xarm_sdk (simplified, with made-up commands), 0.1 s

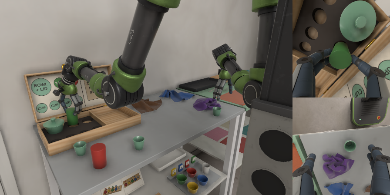R 299 -431 973, 0 0 -100, 0 100 0, 126, tips 0 -75 146, 12 74 147, -12 74 147. L 672 285 945, 1 0 -100, 87 49 1, 43, tips 0 30 145, 12 -31 146, -12 -30 147. Base. Camera -204 505 1290, 75 -58 -32, -62 -79 -1
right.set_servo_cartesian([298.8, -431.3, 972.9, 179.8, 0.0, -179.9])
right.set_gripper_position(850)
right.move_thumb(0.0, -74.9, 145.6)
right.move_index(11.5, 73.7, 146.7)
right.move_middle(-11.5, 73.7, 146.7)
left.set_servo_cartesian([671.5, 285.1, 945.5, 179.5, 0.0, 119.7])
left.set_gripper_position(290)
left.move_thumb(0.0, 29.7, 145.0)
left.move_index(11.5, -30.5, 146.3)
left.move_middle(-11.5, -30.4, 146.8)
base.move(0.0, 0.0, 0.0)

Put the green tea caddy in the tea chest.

right.set_servo_cartesian([298.9, -431.4, 972.9, 179.8, 0.0, -179.9])
right.move_thumb(0.0, -74.8, 145.6)
right.move_index(11.5, 73.6, 146.8)
right.move_middle(-11.5, 73.6, 146.8)
left.set_servo_cartesian([671.5, 285.3, 943.6, 179.6, 0.0, 119.7])
left.set_gripper_position(191)
left.move_thumb(0.0, 16.2, 141.3)
left.move_index(11.5, -19.6, 143.6)
left.move_middle(-11.5, -18.6, 143.9)
base.move(0.2, 0.2, 0.0)
